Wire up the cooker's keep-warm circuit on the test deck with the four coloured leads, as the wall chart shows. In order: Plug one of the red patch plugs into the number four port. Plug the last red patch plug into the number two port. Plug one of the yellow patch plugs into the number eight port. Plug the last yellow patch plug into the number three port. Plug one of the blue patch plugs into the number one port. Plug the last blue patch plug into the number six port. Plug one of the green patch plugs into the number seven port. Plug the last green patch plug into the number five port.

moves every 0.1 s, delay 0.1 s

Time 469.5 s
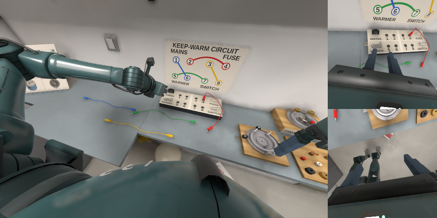C546 R590574276500600500596500471110e622495212 L492583360540566564585500447029e398531311 E518547

L462504503
L475503503
L488502502
hold
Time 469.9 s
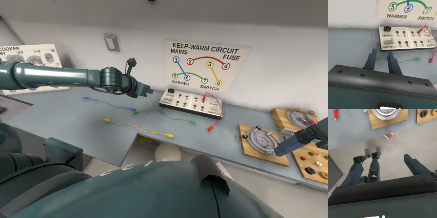C546 R590573276500600500596500471110e622495212 L480584361540566564585500447029e388532302 E518547

L500500500
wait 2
R501500500500501500500
R503500501501502501500
R505499502501504503500
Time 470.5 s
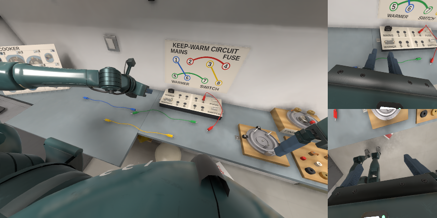C546 R590573276500600500595500470110e622496212 L480584361539566564585500447029e388532302 E518547

R507499503502507504500
R509500503503510505500
R512500504503512507500e505513486
R514501504503513509500
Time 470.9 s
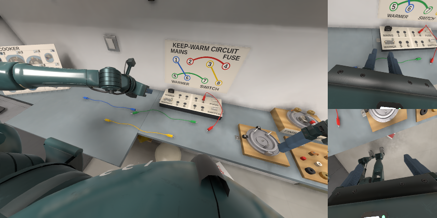C546 R594573277493600503591508459110e624501207 L480584361539566564585500447029e388532302 E518547

R514503505503514510500
R515505506503515512500
R514508506502516514500
R513511507502516515500e509534490
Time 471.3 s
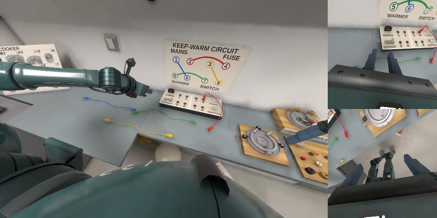C546 R600575280477597511576525441110e628513200 L480584361540566564585500447029e388532302 E518547

R510514509502515516500e509538492
R507517511501514517500e508539497
R503520514499513518500e508542504
R497523517498511519500e508542509
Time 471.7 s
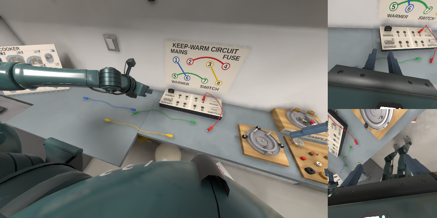C546 R604582284456588520552543426110e632531199 L480584361539566564585500447029e388532302 E518547

R491525520497509519500e507543515
R485526523496507518500e505540522
R479526525494504517500e503536529
R473525527493502515500e501533535
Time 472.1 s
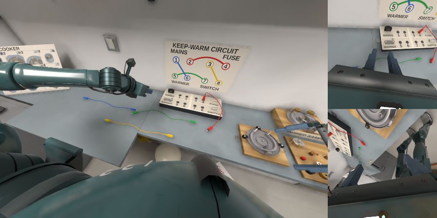C546 R598593294435573521529549418110e634548209 L480584361539566564585500447029e388532302 E518547

R469525528492500513500e498530540
R466522529492497511500e496524544
R463520528491496508500e494516548
R463518526490495504500e492509549
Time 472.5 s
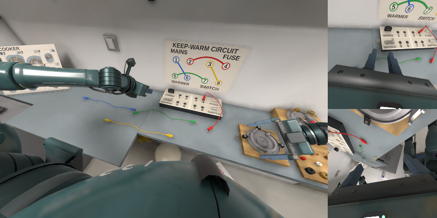C546 R583603306422561510522543412110e632559229 L480584361539566564585501447029e388532302 E518547

R464516524491494501500e490503549
R467514522492493498500e488497548
R472512520492493495500e486492547
R477510518492494493500e484488545
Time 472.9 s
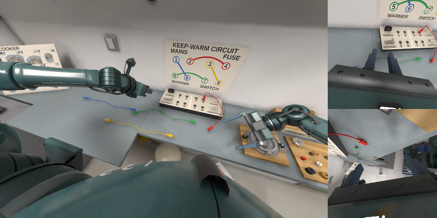C546 R568610316422562494531530410110e626559250 L480584361539566564585501447029e388532302 E518547

R481508517493495491500e483485541
R487507516495495489500e483481536
R492505515496496489500e483479532 L500500500
R496503515497497488500e483479528
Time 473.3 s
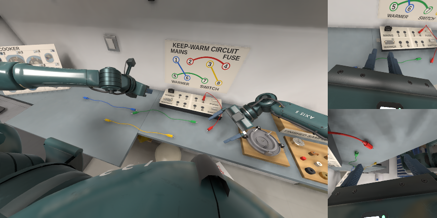C546 R560614323433571481542515410110e618551267 L480584361539566564585501447029e388532302 E518547

R499501514498497488500e483480525
R502499513499498489500e485481520
R504498512499499490500e487484515
R504498510500499491500e488484513
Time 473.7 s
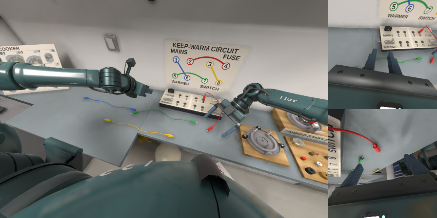C546 R560614330447581476547505412110e611542276 L480584361539566564585500447029e388532302 E518547

R504498508500499493500e490487510
R503498506500500495500e493491507
R502499504500500497500
hold
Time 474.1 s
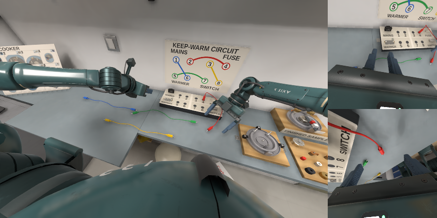C546 R562613333455586476548500412110e607538279 L480584361539566564585500447029e388532302 E518547

hold
R500501499500499500460
R498509497500497500460
R496518496500495499460
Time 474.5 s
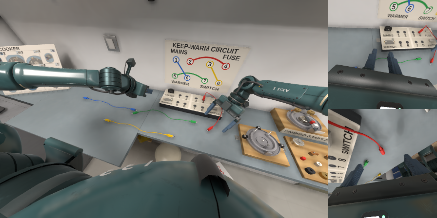C546 R562614333456586475549500413103e607539280 L480584361539566564585500447029e388532302 E518547

R496523496500494499460
R497524497500495500460
R499519499500497500460
R500513500501499500460
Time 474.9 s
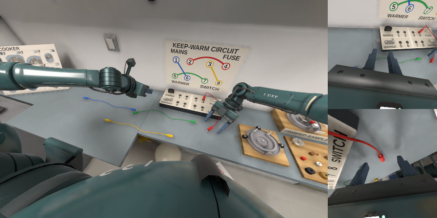C546 R560624331459587472556500417067e604545282 L480584361539566564585500447029e388532302 E518547

R499506500501500500460
R500502500
R499502501500500500500
hold
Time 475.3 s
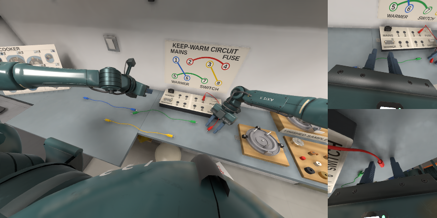C546 R561625331459587472556499417032e604546282 L480584361539566564585501447029e388532302 E518547

R498502501500500500473
hold
hold
hold
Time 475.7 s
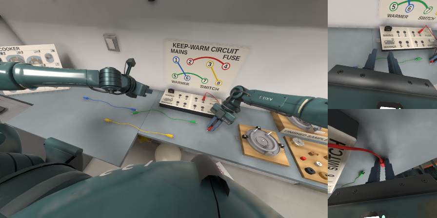C546 R560625332459587472556499417013e603546282 L480584361539566564585500447029e388532302 E518547

hold
hold
R500496500503497496500
R500489501506492491500
R496480506511487486500
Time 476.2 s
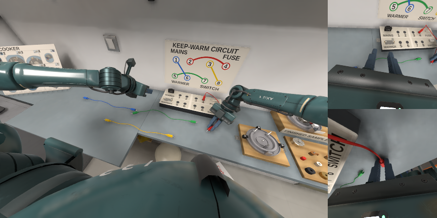C546 R560623332467591474561500421013e603542282 L480584361539566564585500447029e388532302 E518547

R491475512516484482500e488462509
R487476517519483480500e481458510
R483479521520483480500e476464510
R479482526522483482500e472469510
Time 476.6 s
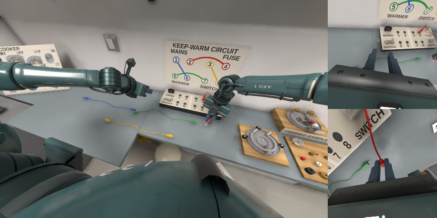C546 R555613339498600497579499439013e596525286 L480584361539566564585500447029e388532302 E518547

R477484530523484483500e468474511
R475486534525485484500e466481511
R474489538526485486500e470494511
R473492543527486487500e475509511
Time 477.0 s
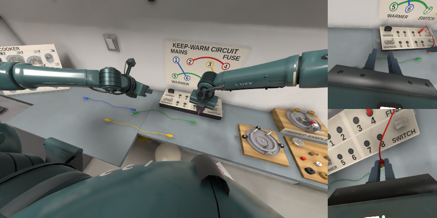C546 R544607354518592536591498460013e582518290 L480584361539566564585500447029e388532302 E518547

R475494547529488489500e476518512
R480498552530490491500e479528512
R487501552528492492500e481535511
R496504545523496493500e482534508
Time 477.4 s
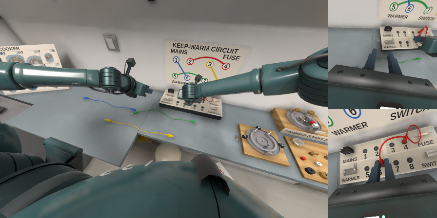C546 R534606375520564574597499474013e572529295 L480584361539566564585501447029e388532302 E518547

R503505536517500495500
R507504525510503497500
R508503516505504499500
R505502508502503500500
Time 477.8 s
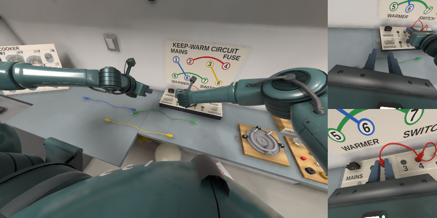C546 R535607387524549583596500472013e565538297 L480584361539566564585500447029e388532302 E518547

R503501502
hold
hold
hold
hold
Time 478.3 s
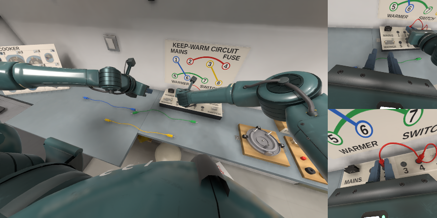C546 R535607388525549583596500471013e565539297 L480584361539566564585500447029e388532302 E518547

R502504502
R502507503
R501508502
R500507501
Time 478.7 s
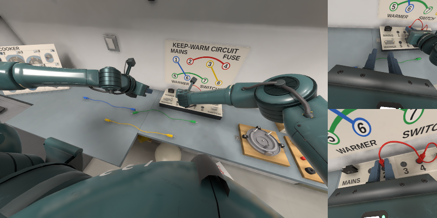C546 R536610389525549583596500471013e564541297 L480584361539566564585500447029e388532302 E518547

R500508500
R500509500
R500508500
hold
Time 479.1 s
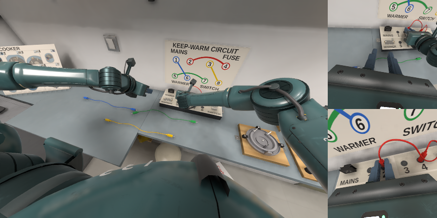C546 R536611389526548584596500471013e564543297 L480583361539566564585501447029e388532302 E518547

hold
hold
R501502501
R501497501
R502494502
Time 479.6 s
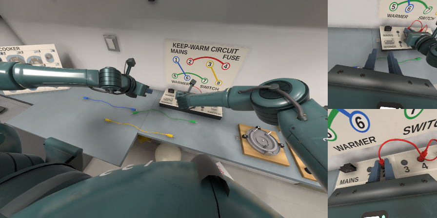C546 R536612388525549583596500471013e564542297 L480584361539566564585500447029e388532302 E518547

R502495503
R500502501
R499505501
R500506500
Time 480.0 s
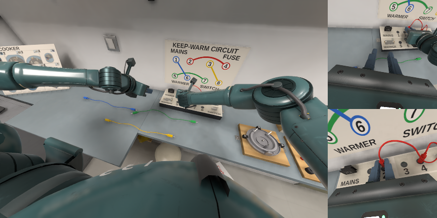C546 R536611389525549583596500471013e564542297 L480584361539566564585500447029e388532302 E518547

R500508500e503509498
hold
hold
hold
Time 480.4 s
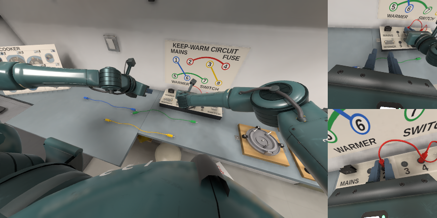C546 R536611390526548584596500471013e565544297 L480584361539566564585501447029e388532302 E518547

R500503500
R500498499
R500497498
R499497497
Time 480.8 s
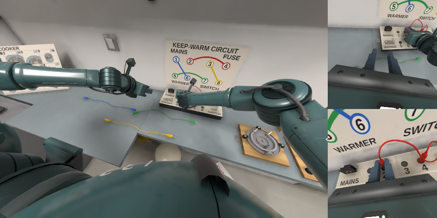C547 R536610389525549583596500471013e565542297 L480584361539566564585500447029e388532302 E518547

R499501497
R500504499
R501507500
R500507500
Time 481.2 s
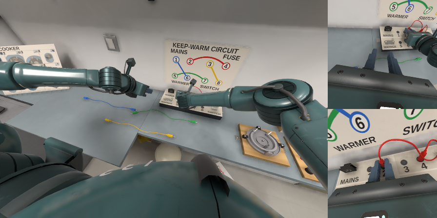C546 R536612388525549584596500471013e565543297 L480584361539566564585500447029e388532302 E518547

hold
hold
hold
R501510500498500500500
R501514500497500501500
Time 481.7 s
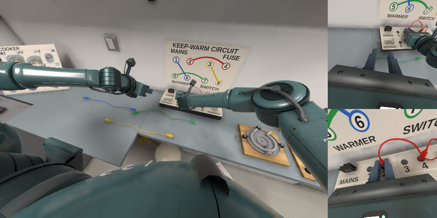C546 R536612389525548584596500471013e565544297 L480584361539566564585500447029e388532302 E518547

R501518500
R501521499
R501522499496500501500
R500520499
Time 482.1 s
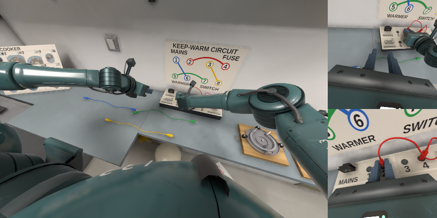C546 R536614390525547584596500471013e564546297 L480584361539566564585501447029e389532303 E518547

R500512497496500501500
R500503497498500500500
R500500497
R500498497499500500500
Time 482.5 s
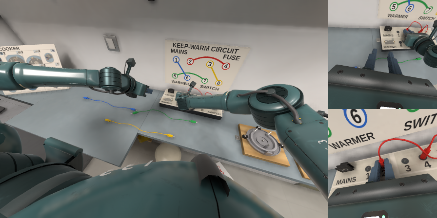C547 R536614389525549584596500471013e564546296 L480584361539566564585500447029e388532301 E518547

R500497497
hold
hold
R500498497500500499517 L503501493493494497500
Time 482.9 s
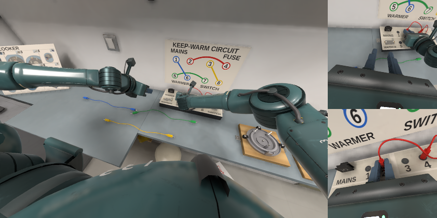C547 R536614389525549583596500471013e565545296 L480584361539566564585500447029e388532301 E518547

R499497495 L507502486486488495500
R496493488 L511504482482485494500
R494488481 L514506480480483493500
R491483472 L514507478479482492500
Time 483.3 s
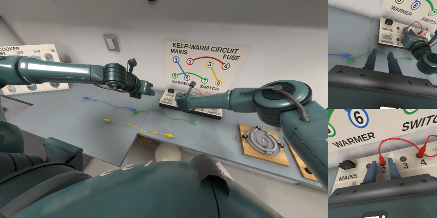C546 R534611384525549584596500471030e567541296 L484585354534578553593480469029e394530307 E518547

R489478464 L514507477479483492500
R492472458498500501500 L514509477479483493500
R498468455496499501500 L514510477479482493500e514497511
R515469456495498501500 L515510477480482492500e512498509
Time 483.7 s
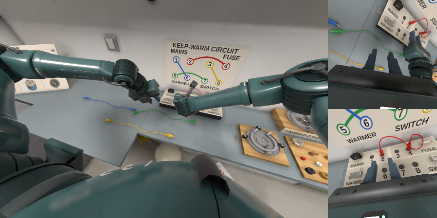C546 R532599366524551582596500472030e575527294 L491589344532588535593464504029e400529313 E518547

R532474459495498501500 L515510478480483492500
R543479464494498501500 L515511479479483492500
R549485468494497501500 L515512479479482492500
R552488470494497502500 L514514479479483493500
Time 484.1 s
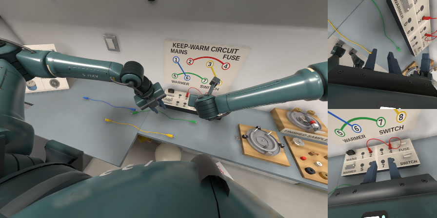C546 R549590349520558579597499477030e596514283 L498594334537592516582460541029e404531316 E518547

R554491471494498502500e557495451 L514515481480483493500
R555493472494498501500e559511444 L513516482480482492500
R555495474495497501500e555521437 L512517483479482492500
R555496474495497501500e547528432 L511519486479483492500
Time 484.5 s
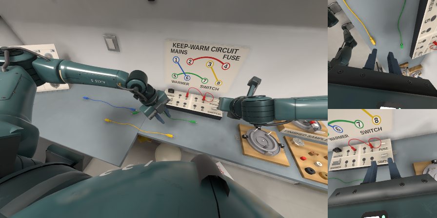C546 R574586337515565574598499481030e621517258 L504601326546589498562470573029e405537317 E518547

R556496474495498501500e536529430 L510520487480483492500
R556497475495498501500e524521432 L507520490480483492500
R556497476495497501500e515520435 L505519494480483492500
R553498477495497501500e507519445 L503514497483485494500
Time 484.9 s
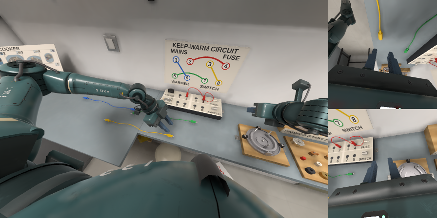C546 R599584327511571569599500485030e634528228 L508610322559579485537490592029e404545316 E518547

R548500479494498501500 L502509499487489496500
R536500484495498500500 L501504500493494497500
R523501490497498500500
R512500495
